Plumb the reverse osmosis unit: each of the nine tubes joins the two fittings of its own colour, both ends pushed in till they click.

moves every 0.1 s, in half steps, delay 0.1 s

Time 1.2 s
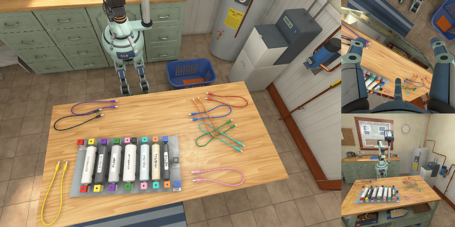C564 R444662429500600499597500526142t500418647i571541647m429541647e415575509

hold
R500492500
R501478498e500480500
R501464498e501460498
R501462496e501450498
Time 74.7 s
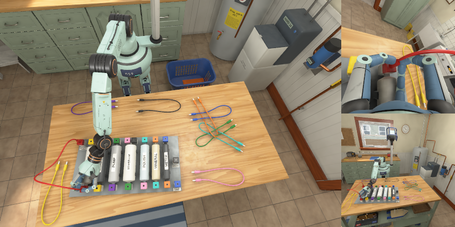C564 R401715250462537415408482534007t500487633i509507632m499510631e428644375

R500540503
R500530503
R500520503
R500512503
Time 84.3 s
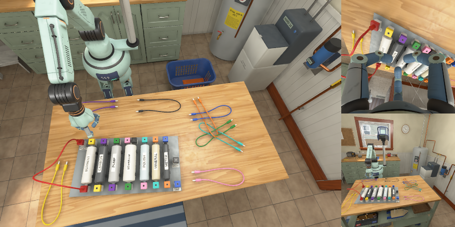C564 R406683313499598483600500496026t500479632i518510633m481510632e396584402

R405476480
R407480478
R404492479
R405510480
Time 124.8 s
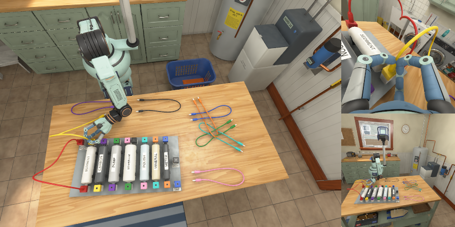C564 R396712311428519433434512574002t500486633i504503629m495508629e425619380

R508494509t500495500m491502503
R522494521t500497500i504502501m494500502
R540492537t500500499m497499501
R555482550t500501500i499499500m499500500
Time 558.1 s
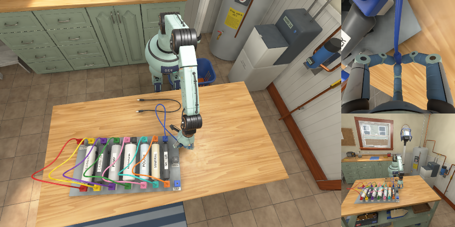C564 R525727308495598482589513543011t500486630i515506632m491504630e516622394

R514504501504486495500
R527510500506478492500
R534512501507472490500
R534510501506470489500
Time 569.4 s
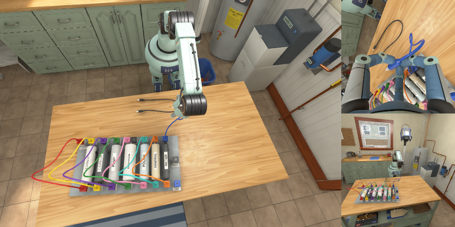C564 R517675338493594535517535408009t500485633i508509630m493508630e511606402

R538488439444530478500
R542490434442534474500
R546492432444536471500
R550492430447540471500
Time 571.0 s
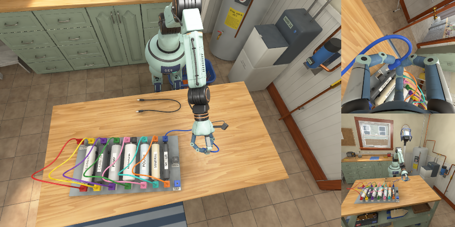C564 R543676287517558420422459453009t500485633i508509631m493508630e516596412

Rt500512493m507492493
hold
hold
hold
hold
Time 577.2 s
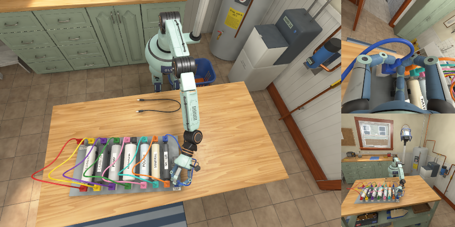C564 R514715257468528410406477526008t500486633i509509630m497509630e520655387

R502508501
R502506501
hold
hold
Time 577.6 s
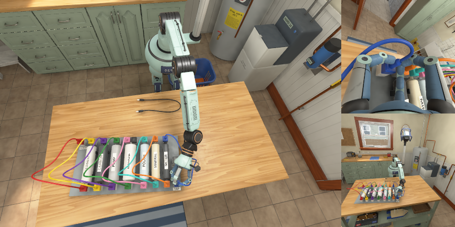C564 R514715257468529410406476526008t500486633i508509630m496509630e520653387

R502504501t500522482i478484478m518486478
R502500501t500513490i488490490m508492490
R502496501t500501497i501498499m495500499
R502492504t500497499i507501502m490503502
R506492509t500497499i508501503m489503503
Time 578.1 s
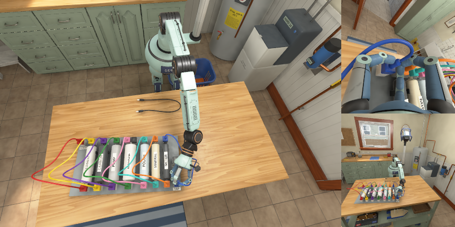C564 R514715257468529410406476526009t500485633i508509630m495509630e520652387

R509496519t500498499i509500503m489500503
R516494539i508498502m495498502
R528486556i506497500m499498500
R545478563t500500501i501499500
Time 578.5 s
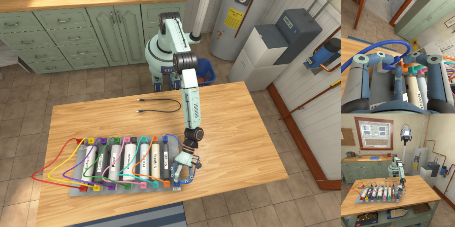C564 R517713263468529410406476525022t500481632i518509634m483509633e522641389

R561474565i498500499
R570472567t500501500i497501499
R572470568
R568472576i498500500
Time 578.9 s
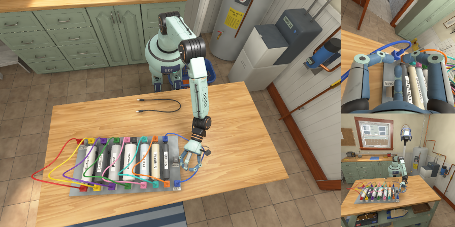C564 R528708276468529410406476525021t500482633i517509633m484509633e528631394

R562474581
R554476585
R551478590
R555480593
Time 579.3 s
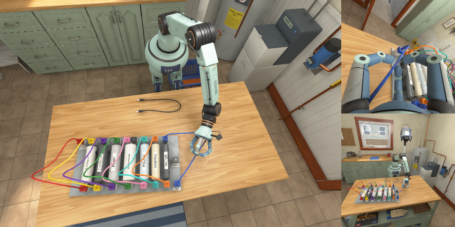C564 R540701292469529409406476525020t500482632i516509633m484509633e535618402

R566480609503504500500
R562478625
R534478615504508501500
R503492600516500505500
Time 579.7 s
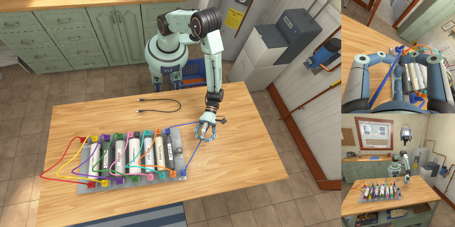C564 R548698311472528408405475521020t500482632i515509633m484509633e539608410

R474500585527490510500
R451506576534482515500
R434512568538476516500
R422512562540472517500
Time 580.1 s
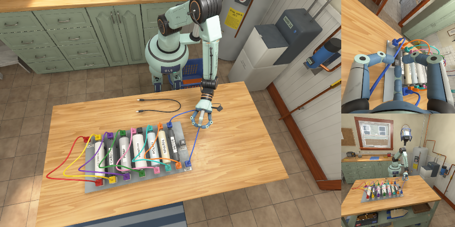C564 R543698327479539410406465507020t500482632i515509633m484509633e534596418

R414518549540470517500
R412520549540468520500
R411518553537470520500
R410518555537470520500
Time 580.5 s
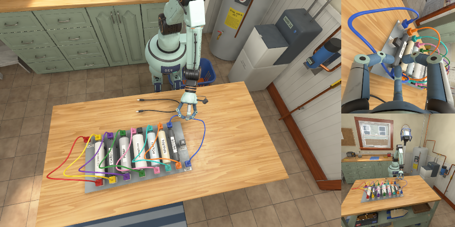C564 R525702340492561421415455474019t500482632i515509633m484509632e518585425

R411518553539468521500
R416518550537470525500
R420518548534470525500
R423518547535470523500
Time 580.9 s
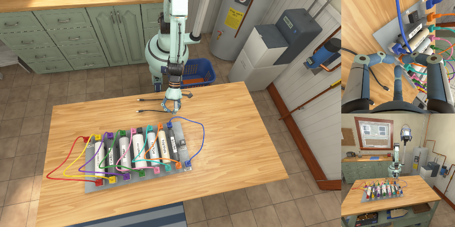C564 R506706351496578438432453444019t500482632i515509633m484509632e507580430

R424516546535470523500
R423520543536468519500
R421524543537468517500
R419530545538466513500
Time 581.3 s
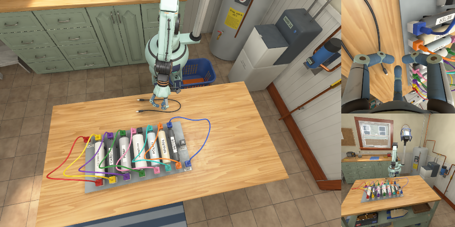C564 R490710361494591459456460419019t500482632i515509633m484509632e500579432

R423532543538466509500
R429532539540464507500
R437532535537464507500
R454526526530472507500
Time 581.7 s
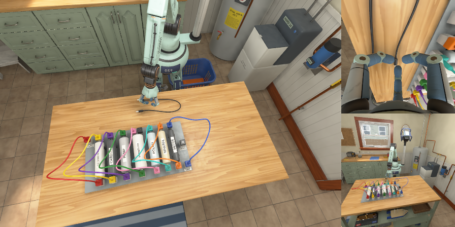C564 R472718373494599487486487402019t500482632i515509633m484509632e490584425

R470518517520482507500
R483510510511490506500
R492504504506496502500
R497502500
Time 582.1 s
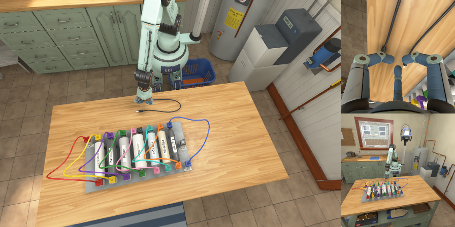C564 R466722376491600499498499400019t500482632i515509633m484509632e488587422

hold
hold
hold
hold
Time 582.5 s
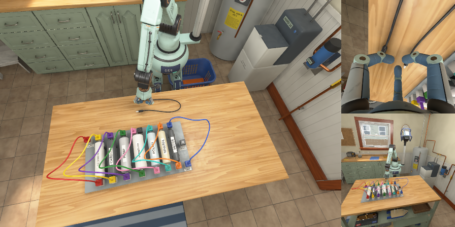C564 R465722376491600500499500400019t500482632i515509633m484509632e488587422

hold
R482514524500486500500t500496500i503502500m497502500
R467530548500474500500
R471540543501480498500
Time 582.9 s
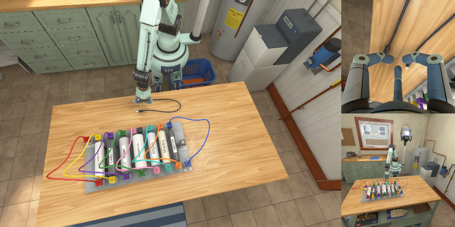C564 R463724380490600499506500400023t500480632i517510633m483510632e487587422

R482542524500490500500
R491530508
R498514503500498500500
hold
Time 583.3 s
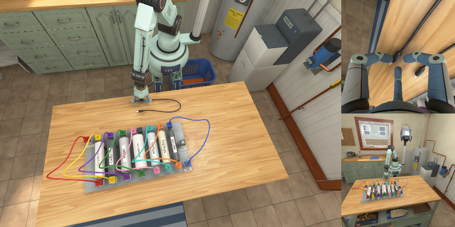C564 R459731384491600499513500401026t500478632i518511633m481511632e483590419

R500502500
R500502500
hold
hold
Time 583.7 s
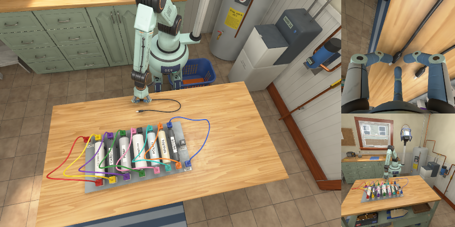C564 R459732384491600499513500401027t500478632i518511633m481511632e482591419

R502502501500508500500
R503506502500520500500
R502508501500522500500
R501508498
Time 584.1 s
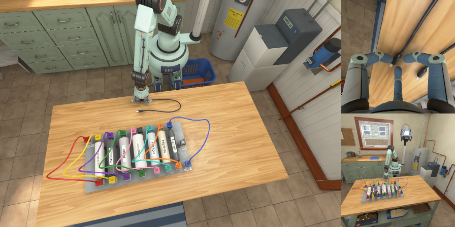C564 R460733385491600500502500400027t500478632i518511633m481511632e482591418

R500510500
R500510500
R500510500
R500508500
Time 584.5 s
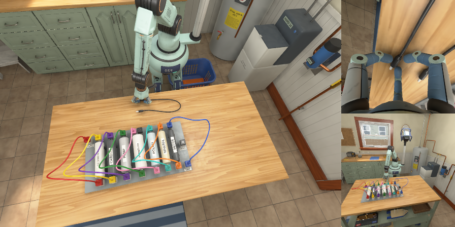C564 R460735385491600500501500400027t500478632i518511633m481511632e482593417

R500506500
R500506500
R500506500
R500500500
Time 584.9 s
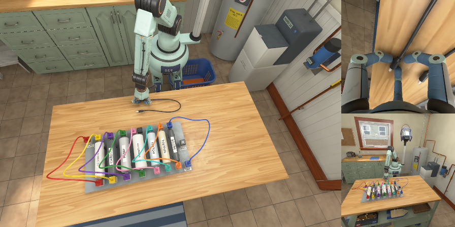C564 R460736385491600500501500400026t500478632i518511632m481511632e482594416

Ri501500501
Ri501500501
Ri501500501
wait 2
Rt500505500i497497500m504498500
